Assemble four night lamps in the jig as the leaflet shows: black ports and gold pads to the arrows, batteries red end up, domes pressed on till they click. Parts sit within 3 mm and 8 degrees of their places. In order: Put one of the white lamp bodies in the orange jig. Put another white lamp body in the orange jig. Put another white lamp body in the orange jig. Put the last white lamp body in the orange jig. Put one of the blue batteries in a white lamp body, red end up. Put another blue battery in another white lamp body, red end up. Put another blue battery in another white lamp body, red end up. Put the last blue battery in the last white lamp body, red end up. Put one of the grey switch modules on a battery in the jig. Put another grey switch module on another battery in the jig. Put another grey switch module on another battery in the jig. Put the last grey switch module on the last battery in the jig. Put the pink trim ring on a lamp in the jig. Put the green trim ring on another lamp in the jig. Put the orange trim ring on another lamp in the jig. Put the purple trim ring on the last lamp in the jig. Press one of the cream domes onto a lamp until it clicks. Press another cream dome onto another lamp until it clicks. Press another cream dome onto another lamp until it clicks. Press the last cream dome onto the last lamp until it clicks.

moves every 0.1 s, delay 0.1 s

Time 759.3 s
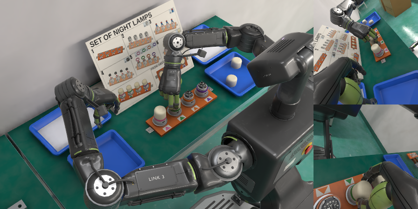C548 R516758487503600499486499401036t515520624i524570625m506570624r490543556l478542551e586719531 L460734447501600500437500422039t515491624i515416625m507457574r490460566l478461559e467704364

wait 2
Rt502524494i499488497m500490497
R501500500t501508499i500496499m500496499
Rt500499500i500501500m500501500
R501498500t500497500i499503500m500503500
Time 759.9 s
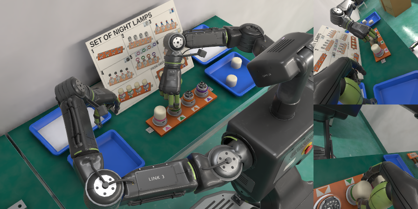C548 R516758487503600499486500401037t515518625i524571625m506570624r490543556l478542551e586719531 L460734447501600500437500422039t515491624i515416625m507457574r490460566l478461559e468704364

R501491500t500496500i499505500m500505500
R503482501t500485499i499518499m500518500r500500503l501498502
R509475507t500484500i500518500m500518501r500499504l500499503
R517473516t500489500i500513500r500498507l500498506e516486508
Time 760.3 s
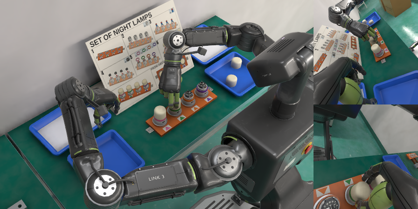C548 R516753487503600499486500401059t515509624i523583625m506583625r490542558l479541552e587716532 L460734447501600500437500422039t515491624i515416625m507457574r490460566l478461559e468704364

R527482527500499500500t500497500m500504500r500499504l500500504e525490512
R535492534r500501503l500500502e535499515
R539500538500499500500r500500502l500500502e538504514
R539502538500498501500r500500502e539505513
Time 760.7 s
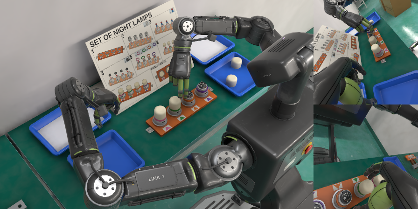C548 R529747499502600499487500401073t515503624i523591625m506591625r490542563l478540557e601714537 L460734447501600500437500422039t515491624i515416625m507457574r490460566l478461559e468704364

R539504538e538505510
R539503538500498500500r500499501l501500501e537502507
R538504537r500499501
R538504537500499500500r500499501
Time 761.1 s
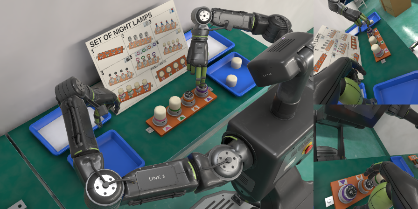C548 R545749516501600499490499401073t515503624i523591625m506591625r490541565l478540559e618716541 L460734447501600500437500422039t515491624i515416625m507457574r490460566l478461559e468704364

R539504538501499500500l500499501
R539503538501498500500
R539503538e527499499
R538504537500499500500e525498498
